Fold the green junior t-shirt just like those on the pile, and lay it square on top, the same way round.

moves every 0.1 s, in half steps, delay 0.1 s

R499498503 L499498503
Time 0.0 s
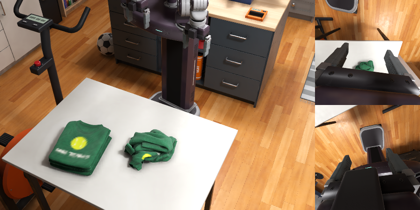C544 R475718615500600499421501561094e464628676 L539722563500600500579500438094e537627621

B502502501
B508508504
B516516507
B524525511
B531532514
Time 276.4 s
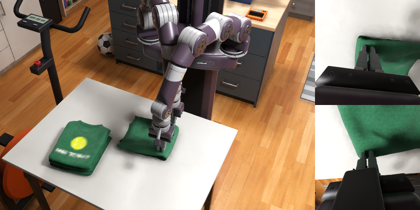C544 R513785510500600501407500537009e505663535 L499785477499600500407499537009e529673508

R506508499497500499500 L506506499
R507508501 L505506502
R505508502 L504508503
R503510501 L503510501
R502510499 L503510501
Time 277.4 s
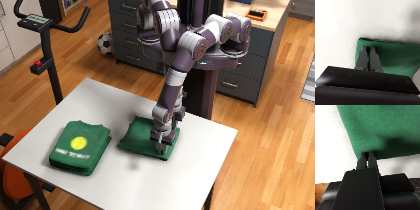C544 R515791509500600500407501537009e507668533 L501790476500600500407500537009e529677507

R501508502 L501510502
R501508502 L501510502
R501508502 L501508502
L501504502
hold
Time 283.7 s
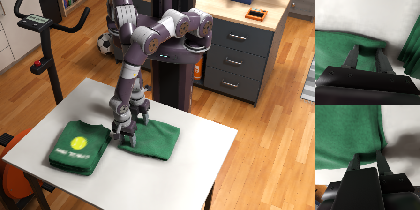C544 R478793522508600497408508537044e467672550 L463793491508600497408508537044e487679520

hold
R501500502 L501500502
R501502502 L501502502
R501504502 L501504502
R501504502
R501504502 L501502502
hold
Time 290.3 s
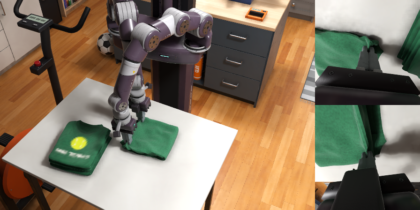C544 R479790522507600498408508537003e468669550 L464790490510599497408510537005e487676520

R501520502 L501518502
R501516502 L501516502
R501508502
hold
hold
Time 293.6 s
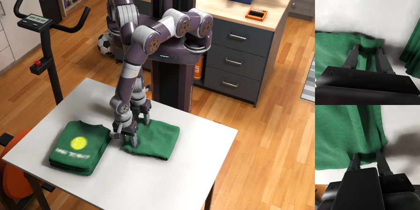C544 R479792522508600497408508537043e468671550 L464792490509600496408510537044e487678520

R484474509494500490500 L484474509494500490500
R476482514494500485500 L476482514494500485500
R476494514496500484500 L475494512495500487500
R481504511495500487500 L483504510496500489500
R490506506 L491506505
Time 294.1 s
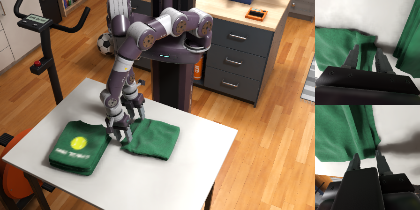C544 R474787524519598493409520537043e460668557 L459787492519598492409521537044e483677524

hold
hold
hold
L501498502
hold
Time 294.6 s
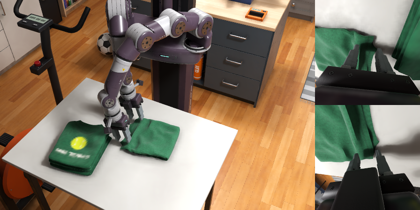C544 R473788524521598492410522536043e458669559 L458788492521597491410523537044e481679525

R503502501500500500513 L501502502501500502516
R504510500502500503500 L503508501503500505500
R504518500 L504516500503500505500
R504522503502500503500 L503522498503500505500
R502522503 L501524502
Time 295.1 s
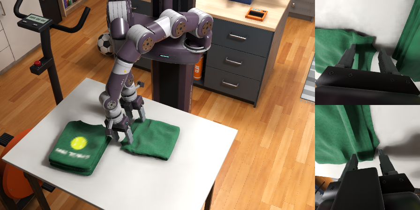C544 R474791524519598493409520537056e459671557 L459791492518598493409520537060e482680524

R501520502 L501520502
R501514502 L501514502
hold
hold
hold
hold
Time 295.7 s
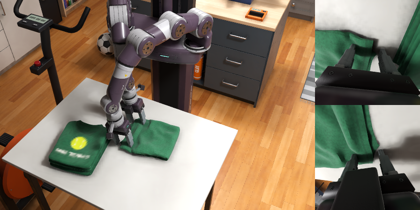C544 R474795524518598493409520537056e460675556 L459795492517598493409518537060e482684523

hold
R501500502 L501500502
R501502502 L501502502
R501502502
R501502502
L501502502
R501502502
L503504501
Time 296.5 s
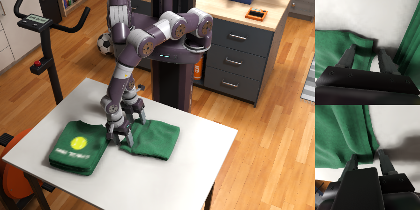C544 R474795524518598493409519537056e460675556 L459795492517598493409518537059e482685523

hold
L503502501
R501502502500500500500
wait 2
R504504500500500500492 L505502502499500498492
R506504499 L509502500
R509504495499498498496 L511502499498500497493
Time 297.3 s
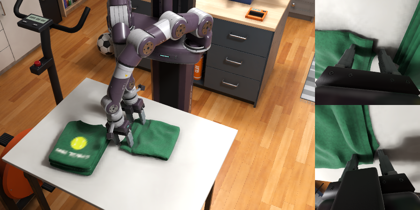C544 R474795524518598493409519537048e460675556 L459795492517598493409518537052e482685523

R509504495 L512504498
R508502498499500498497
R506502499501500497490
L506502499
R503502501500500500509
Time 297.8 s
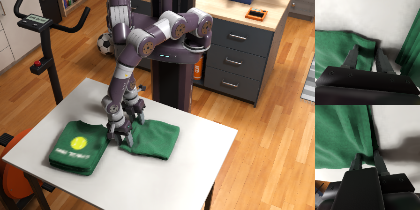C544 R475796524518598493409520536035e461676555 L460795492518598492409519537045e482684523

hold
hold
hold
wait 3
R504502503500500496492 L508502498497498495492
R507502501498500492500 L511502496497498490500
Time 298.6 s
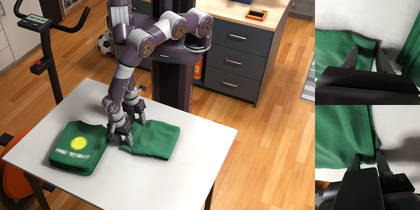C544 R475796523518598492409520536043e461676555 L460795492518598493409519537045e482684523

R511504499497500490492 L511502496496498489492
R510502497498500492500 L511502496497498490500
R506502499 L510502497497500495497
R506502499498500497500
R506502499499500498500
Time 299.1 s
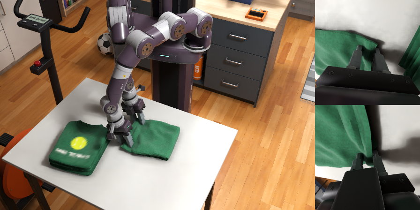C544 R476796523523597491410525536030e459677558 L462795491525596490410527536030e481686524

hold
hold
R508504498499500494492 L508502498499498494492
R511504496497500490500 L511502496497498490500
R515504494496500489492 L510502497496500489496
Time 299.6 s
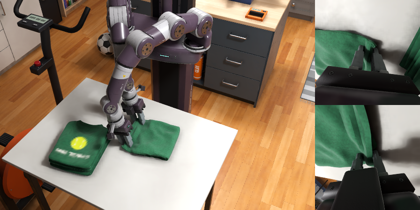C544 R476795523525596490411527536026e459678559 L462795491526596490411528535023e481687524

R513502495496500489500 L510502497496500489500
L508502498
hold
hold
L506502499499500498500
R504504500499500498492 L506502499499500498492
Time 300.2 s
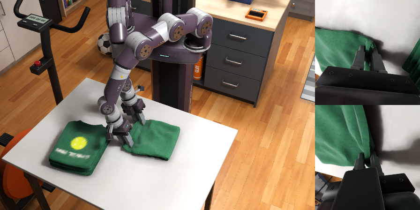C544 R478795522531594488413533536019e457680562 L463795490533594488413535535020e480689525

R506504499e500506496 L506502499499500498500
R508502498500498496494e501504493 L506502499498500497495
R507502501e499504494 L504502500
R504504503498500497496e498506497 L504502500498502497496
R505504502498500497500e499504498 L506502499
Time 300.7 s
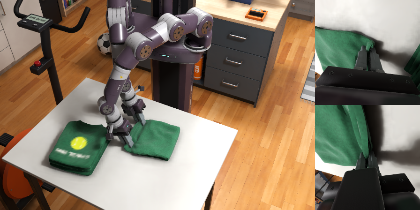C544 R479795522533593487413536535011e457680561 L464795490535593486414537534011e480690525

R505504502e500506496 L506502499499500498500
Re500504496 L504502500499500498500
R502504503500500500497 L504502500500500500497
R502504503500500500497 L503504501500500500497
R502504503502500499497 L503504501500500500497
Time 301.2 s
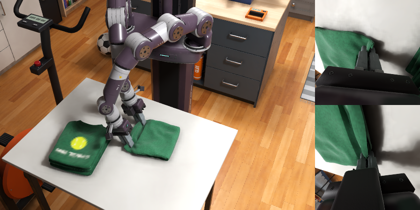C544 R480795521535592486414538534009e457680561 L465795489537592485415540534009e479690525

R502504503503500501497
R502506503501500502497 L503502501501500502497
hold
L503504501
R502504503 L503504501500500500497
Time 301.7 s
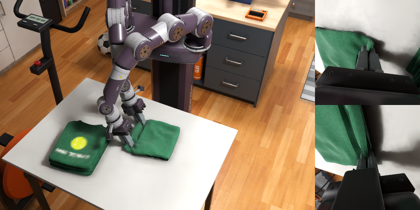C544 R480795521536592486414538534008e457680561 L465795489537592485415540535008e479690525

R502498503504500503500 L503496501499500503500
R502490503503500505500 L503490501501500506500
R502482503504500507497 L503480501503498510500
R504472503505500509500 L504472503504498511497
R504468503506500510500 L504466503504500511500
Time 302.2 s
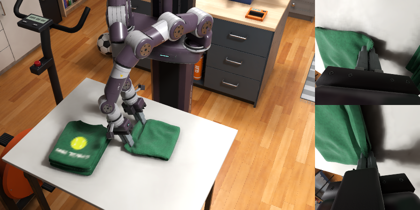C544 R480793522533594487413535535007e458677560 L465793489534593486414537535007e480686525

R503466501504500511500 L503464501504500511500
R504466500504500511500 L504466500506500510500
R504466500504500511500 L504466500506500510500
R504466500505500509500 L504466500504500511500
R504468500505500509500 L504468500504500511500
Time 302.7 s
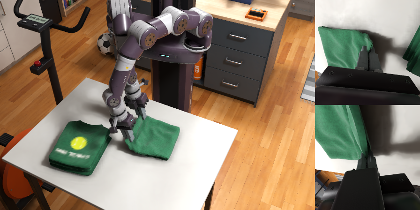C544 R481784521523597491410525536007e462666557 L466784489524597490410526536007e484674523

R504474500504500507500 L504474500504500507500
R504482500503498505500 L503482498503500505500
L503490501
R501496502501500502500
hold
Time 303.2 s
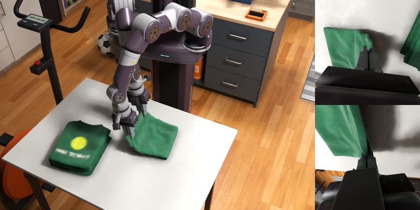C544 R482778521518598494409519536007e464660555 L467778489517598493409519537007e488668523

hold
hold
hold
R503494501501500502500 L501492502501500502500
R504486500 L503484501
R506478499500500504500 L504478500502500503500
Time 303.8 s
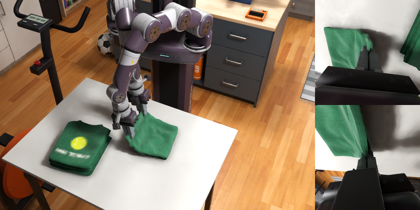C544 R482778521517598494409518537007e465659555 L467778489517598493409518537007e488667523

R507472501501500506500 L507472501503500505500
R509466500502500508500 L507464501502500508500
R510460497502500508500 L508458498504500507500
R510454497504500507500 L508452498504498507500
R507450496505500509500 L508448498505498509500
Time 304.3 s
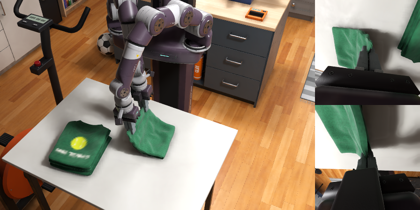C544 R484770520512599495408513537007e468652556 L469770488512599495408513537007e492660523

R505444497504500511500 L509442495505500509500
R505438497504498511500 L509438495505500509500
R501432497504494511500 L510432492504494511500
R498428497504492511500 L509428491504490511500
R494426494504490511500 L508426489503490510500
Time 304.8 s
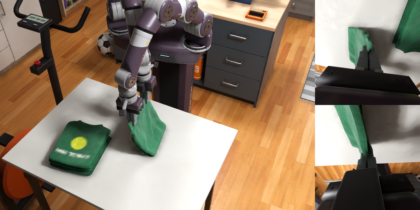C544 R485755519503600498407504536007e470643561 L471754486503600499407503536007e500648525

R491430491506488510500 L504428486505488509500
R485440490506482510500 L500438484505482509500
R477450488503476510500 L496452484503478510500
R459458484501470511500 L489458481501472511500
R441464485501466511500 L482464476501466511500
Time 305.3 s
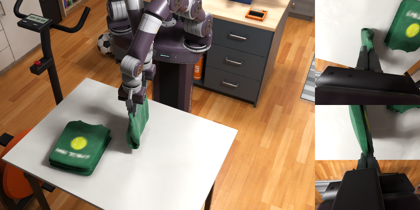C544 R481738516494600501403494522007e468635566 L472738482494600501403494522007e508639527

R433472482503466510500 L478474473500464509500
R428480481501466511500 L478482473500464509500
R428490478500466509500 L477488474500466509500
R432494476499466507500 L476492477499466507500
R433494473499466507500 L475494480497466506500
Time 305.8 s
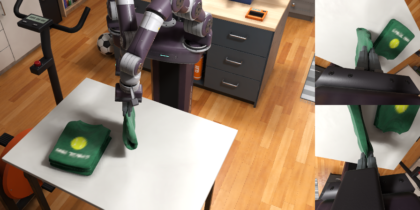C544 R464731510485599499401485492007e462633566 L466731475485599499402485491007e509640525

R433494473498466508500 L473494481497468506500
R432496472497466506500 L470494480497468506500
R431498470497466506500 L469496481497466506500
R430498468498466508500 L470498483497468506500
R432500469496466509500 L470498483495468507500
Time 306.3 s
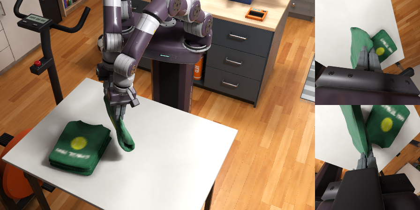C544 R446730502481598492410479463007e455634563 L459730469481598492410479462007e506643524

R434500468493468508500 L470498483493468508500
R435498465493470508500 L469498485493470508500
R435498465493470508500 L468496488493470508500
R437500464491468509500 L466498489493470508500
R437500464493468508500 L465498490490470508500
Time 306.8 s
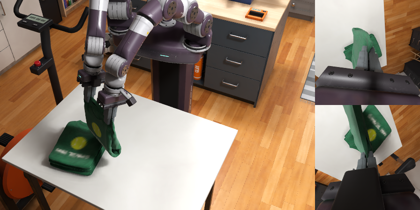C544 R428730492478596482425471440007e448636560 L450730465478596482426472439007e502646524

R437498464492470507500 L465496490490470508500
R436500467490470508500 L464498493492470507500
R439500468490470508500 L465498494492470507500
R441500469490470508500 L464498497490472508500
R443500472490472506500 L464498497490472506500
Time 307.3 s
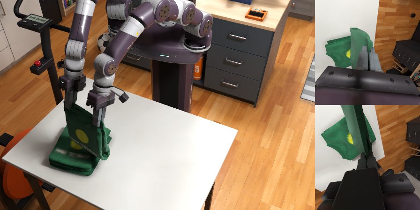C544 R412730482479593470447463424007e439640557 L440730462479593469447463424007e496649526

R446498473490474506500 L466500501490474503500
R450500475490476506500 L467498502490476503500
R456500479491478505500 L470498503491478505500
R462500480490480503500 L472500504491480505500
R468498483492484502500 L477500504493484504500
